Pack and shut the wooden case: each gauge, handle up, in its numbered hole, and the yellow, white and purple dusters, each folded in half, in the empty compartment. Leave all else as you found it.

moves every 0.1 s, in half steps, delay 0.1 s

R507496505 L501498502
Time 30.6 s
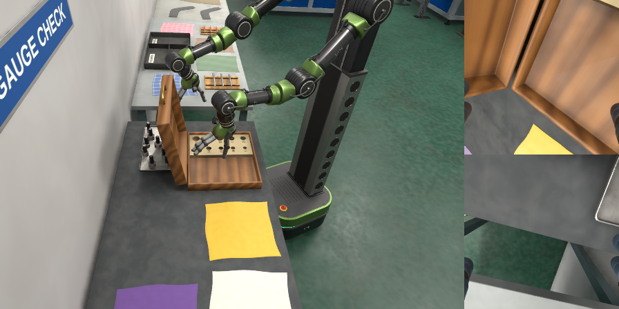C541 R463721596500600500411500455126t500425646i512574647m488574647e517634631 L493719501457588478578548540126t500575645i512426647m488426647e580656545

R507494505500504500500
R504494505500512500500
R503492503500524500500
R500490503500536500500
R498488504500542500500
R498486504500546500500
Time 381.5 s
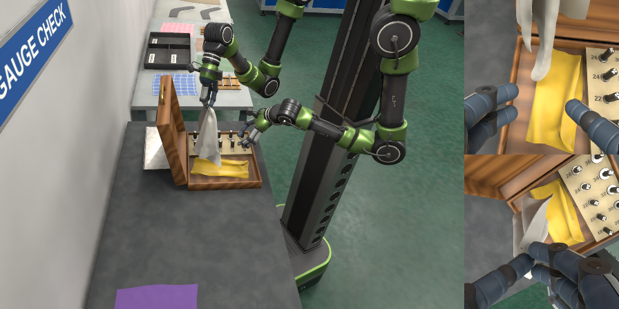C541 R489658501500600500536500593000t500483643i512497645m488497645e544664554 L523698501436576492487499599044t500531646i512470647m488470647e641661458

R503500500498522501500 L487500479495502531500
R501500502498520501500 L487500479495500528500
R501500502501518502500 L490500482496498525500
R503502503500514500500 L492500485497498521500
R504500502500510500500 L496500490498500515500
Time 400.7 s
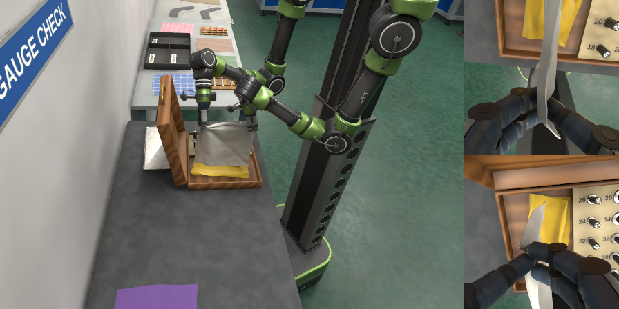C541 R485685506501600500488500599000t500484643i512496644m488496645e551665561 L533690510524597504488499599000t500507646i512498647m488497648e601665471

hold
hold
hold
R503498497
hold
hold
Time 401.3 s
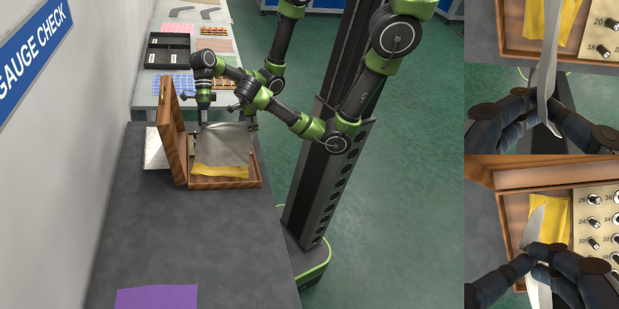C541 R485685506501600500488500599000t500484643i512496644m488496645e551665561 L533690510524597504488499599000t500507646i512498647m488497648e601665471

hold
hold
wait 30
R501498507 L502500506
R502498514 L502500514
R501500526 L501500526
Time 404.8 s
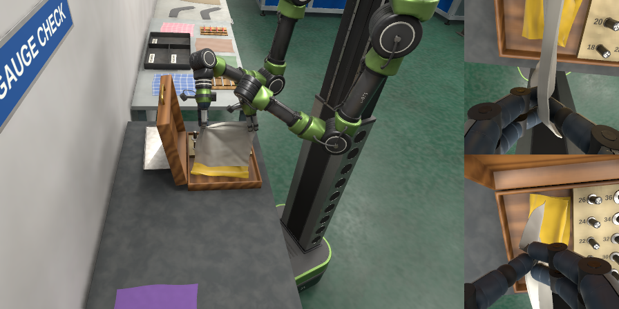C541 R484685507501600500488500599000t500484643i512496644m488496645e551665561 L533690511524597504488499599000t500507646i512498647m488497648e601665471

R502500533 L502500533
R502500538 L502500538
R502500541 L500500540
R502500541 L500498540
R500500540 L502498538
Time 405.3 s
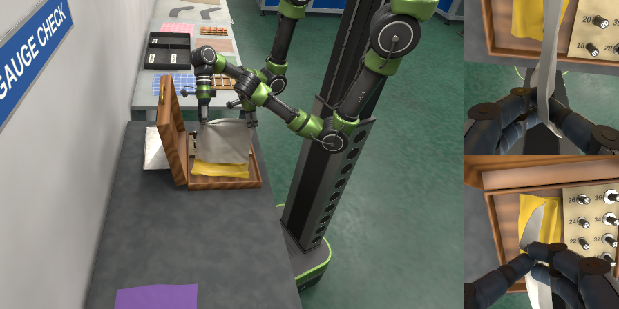C541 R484685515501600500488500599000t500484643i512496644m488496645e554666563 L533690519524597504488499599000t500507646i512498647m488497648e599665473

R499502538 L502500538
R500504537 L500504537
R500508537 L500508537
R502512536 L501512534
R501518531 L502518530
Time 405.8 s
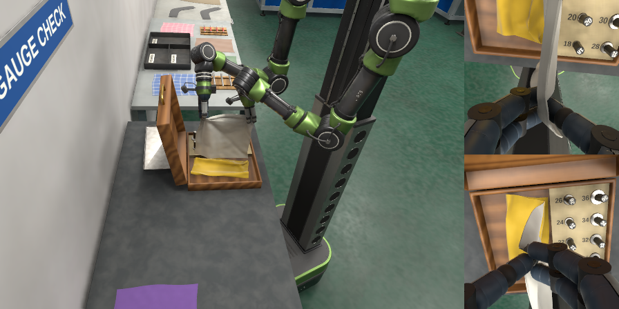C541 R484687523501600500488500599000t500484643i512496644m488496645e557666564 L532692527524597504488499599000t500507646i512498647m488497648e597664475

R503522524 L501522523
R502528511 L502528511
R503532500 L503532500
R504532489 L505532488
R506528479 L506528479
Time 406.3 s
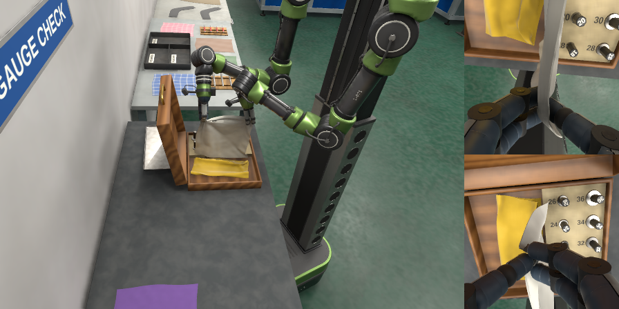C541 R484693525501600500488500599000t500484643i512496644m488496645e559666565 L532698529524597504488499599000t500507646i512498647m488497648e597664475

R506524473 L506524473
R508520469 L508522469
R508522469 L506522468
R506522468 L505522469
R506524471498500501500 L506524471
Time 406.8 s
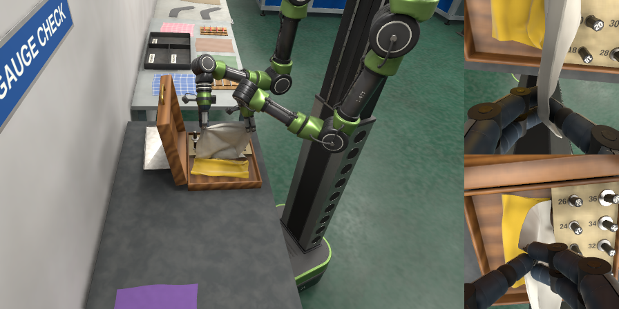C541 R484698519501600501488500599000t500484643i512496644m488496645e560666565 L533703523524597504488499599000t500507646i512498647m488497648e601665473

R506524471 L507526472
R506522473 L506524473
R506520476 L506520476
R504516480 L504514480
R504512486 L504512486
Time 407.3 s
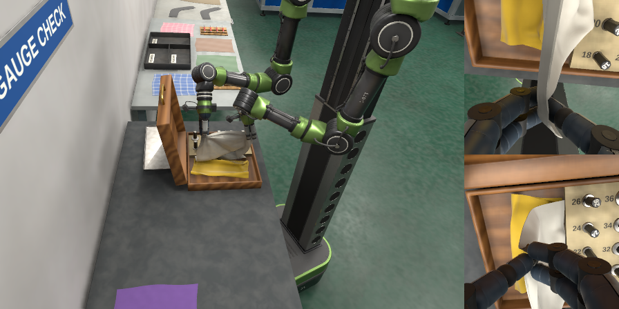C541 R485703514500600500488500599000t500484643i512496644m488496645e560666565 L533707518524597504488499599000t500507646i512498647m488497648e603665471

R503506492
hold
hold
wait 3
R502494499 L503494497
R502490499 L503488497
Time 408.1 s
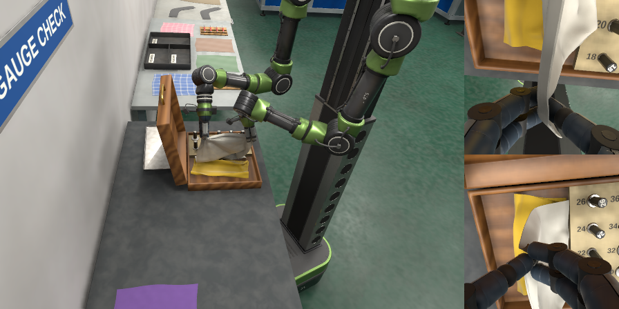C541 R485704513500600500488500599000t500484643i512496644m488496645e560666565 L534708516524597504488499599000t500507646i512498647m488497648e604666471

R502482496 L503480495
R502478496 L505474493
R502474496 L505470493
R502474496 L505470493
R502474496 L505470493
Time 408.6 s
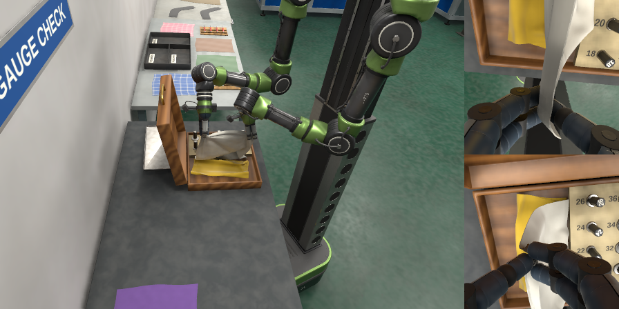C541 R485700512500600500488500599000t500484643i512496644m488496645e559666565 L534703515524597504488499599000t500507646i512498647m488497648e604666471

R500476494 L503474495
R502482496 L503478495
R500486497 L505484496
R502492499
hold
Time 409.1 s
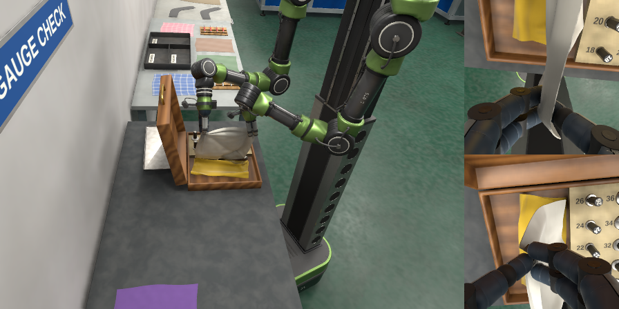C541 R485696511500600500488500599000t500484643i512496644m488496645e557666564 L534699514524597504488499599000t500507646i512498647m488497648e604665471

L503498500
hold
hold
hold
hold
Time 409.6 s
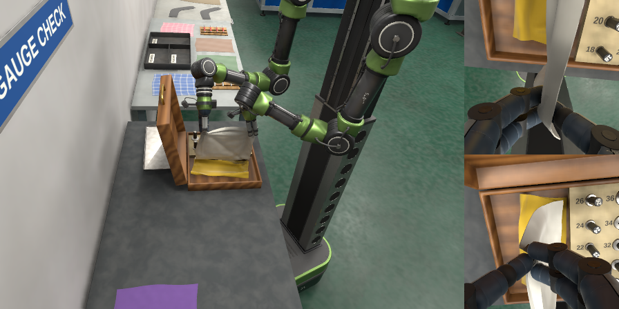C541 R485696511500600500488500599000t500484643i512496644m488496645e557666564 L534699514524597504488499599000t500507646i512498647m488497648e604665471

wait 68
L503500500
R503502497 L503504497
R503506495 L502508493
R505512488 L504512489
R505516485 L505516485
R505518482 L505520482
R505518482 L504522480
